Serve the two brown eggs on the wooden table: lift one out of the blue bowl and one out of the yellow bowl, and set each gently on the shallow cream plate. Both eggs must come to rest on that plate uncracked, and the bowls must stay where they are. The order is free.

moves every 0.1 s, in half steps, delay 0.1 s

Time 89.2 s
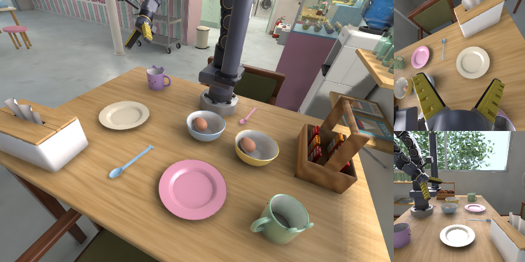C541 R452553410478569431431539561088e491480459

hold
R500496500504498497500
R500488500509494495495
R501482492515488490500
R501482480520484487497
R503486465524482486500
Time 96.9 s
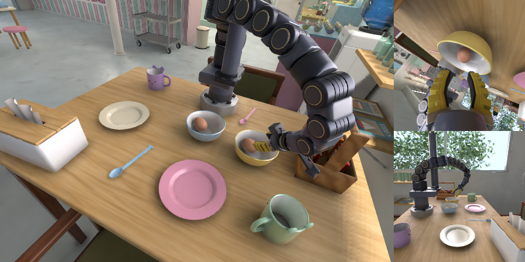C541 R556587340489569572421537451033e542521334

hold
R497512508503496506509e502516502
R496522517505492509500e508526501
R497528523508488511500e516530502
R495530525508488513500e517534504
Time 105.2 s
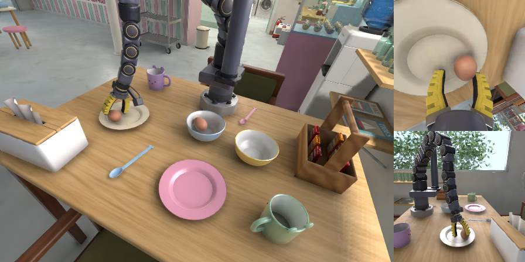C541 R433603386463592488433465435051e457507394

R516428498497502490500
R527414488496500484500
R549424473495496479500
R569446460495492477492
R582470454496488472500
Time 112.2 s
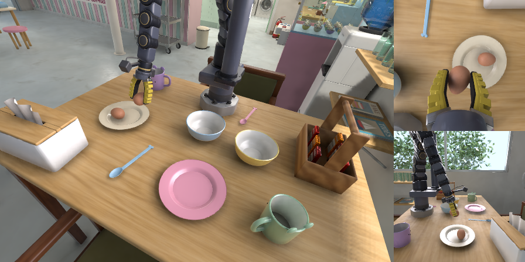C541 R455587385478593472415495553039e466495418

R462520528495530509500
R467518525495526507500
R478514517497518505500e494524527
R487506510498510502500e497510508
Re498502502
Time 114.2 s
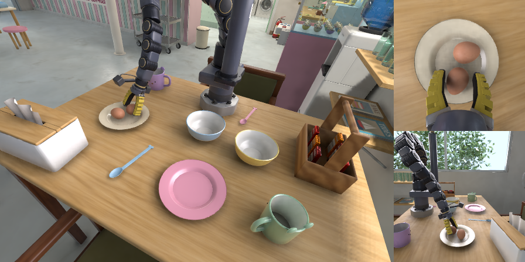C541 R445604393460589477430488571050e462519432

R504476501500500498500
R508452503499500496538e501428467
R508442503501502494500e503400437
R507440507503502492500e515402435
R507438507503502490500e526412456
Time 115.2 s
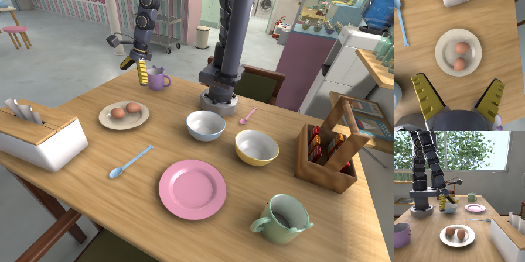C541 R450571395470593479430494571088e477479417

R502486502
R502500500500500498500
hold
R500500500
hold
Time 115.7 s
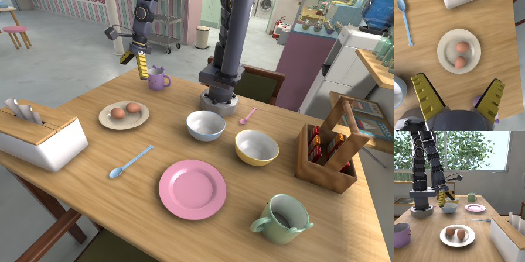C541 R450569395471594479430494572088e478477416

hold
hold
hold
hold
hold
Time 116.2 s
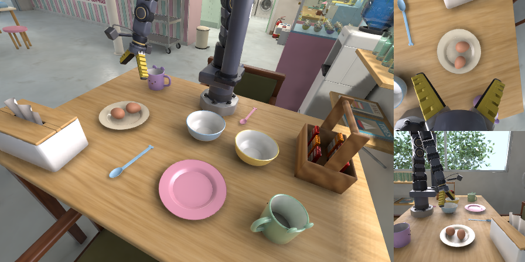C541 R450569396471594479430494572088e478477416

hold
hold
hold
hold
hold
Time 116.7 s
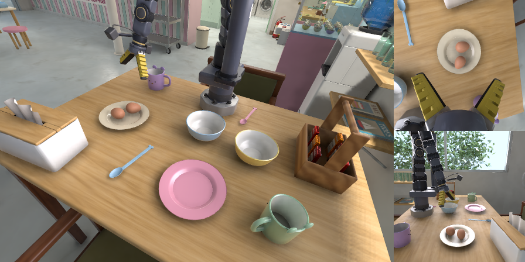C541 R450569396471594479430494572088e478477416

done
